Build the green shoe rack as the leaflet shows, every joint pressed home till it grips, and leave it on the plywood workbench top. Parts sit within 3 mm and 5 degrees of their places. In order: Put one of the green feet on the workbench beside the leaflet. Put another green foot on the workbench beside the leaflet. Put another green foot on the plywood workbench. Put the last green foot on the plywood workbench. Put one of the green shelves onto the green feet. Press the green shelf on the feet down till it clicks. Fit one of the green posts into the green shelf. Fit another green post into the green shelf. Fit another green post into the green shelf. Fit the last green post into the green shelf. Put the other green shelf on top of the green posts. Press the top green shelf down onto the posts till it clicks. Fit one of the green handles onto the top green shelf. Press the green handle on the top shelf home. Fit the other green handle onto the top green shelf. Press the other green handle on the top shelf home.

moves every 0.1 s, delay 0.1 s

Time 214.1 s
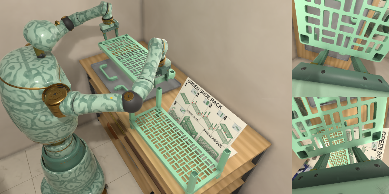C543 R517683474510599504583490555070e483654410 L441685588507600506417509446069e370656595

B500492500
B500491500
B500490500
B500490500
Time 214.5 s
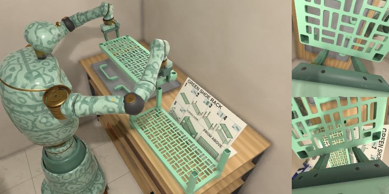C543 R519683471510599503583490555070e485654407 L443685585507600506417509446069e372656592

B500490500
B500490501
B500490501
B500491500
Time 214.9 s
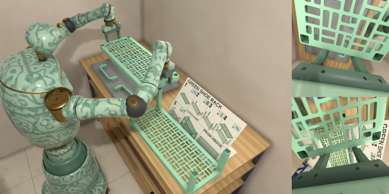C543 R521683467510599504583490555070e488654403 L445685581507600506417509446069e374656588

B500492500
B500493500
B500494500
B500496500
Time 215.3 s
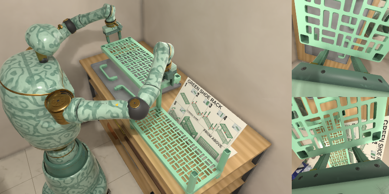C543 R523683464510599504583490555070e490654400 L447685578507600506417509445069e376656585

hold
B500499500
B500498500
B500497500
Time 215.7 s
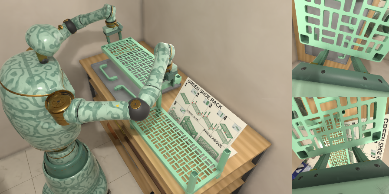C543 R523683463510599504583490555070e490654399 L448685577507600506417509445069e377656584

B500496500
B500495500
B500493500
B500492500
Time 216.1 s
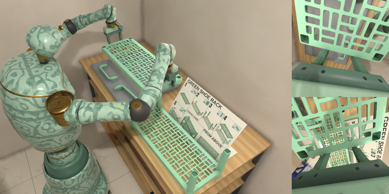C543 R524683462510599504583490555070e491654398 L449685576507600506417509445069e378656583

B500491500
B500490500
B500490500
B500490500
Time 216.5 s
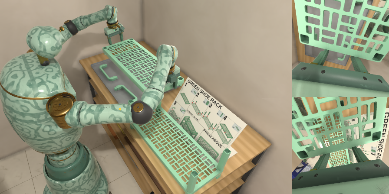C543 R526683459510599504583490555070e493654395 L451685573507600506417509445069e380656579

B500490501
B500490501
B500491500
B500491500
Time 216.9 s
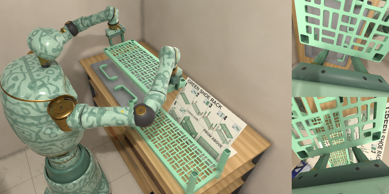C543 R529683455510599504583490555070e496654391 L453685569507600506417509445069e382656576

B500492500
B500494500
B500496500
B500497500
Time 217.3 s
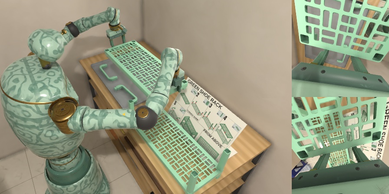C543 R531683452510599504583490555070e497654388 L455684566507600506417509445069e383656573

hold
B500499500
B500498500
B500497500
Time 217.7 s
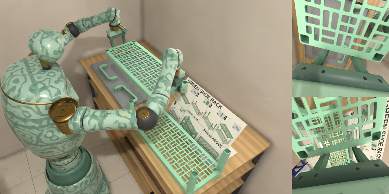C543 R531683452510599504583490555070e498654388 L455685566507600506417509445069e384656572

B500495500
B500493500
B500492500
B500492500
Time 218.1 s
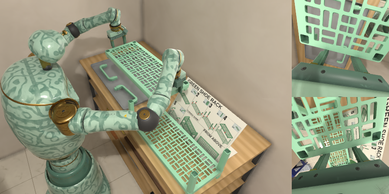C543 R532683450510599504583490555070e499654386 L456685564507600506417509445069e385656571

B500491500
B500490500
B500490501
B500490501
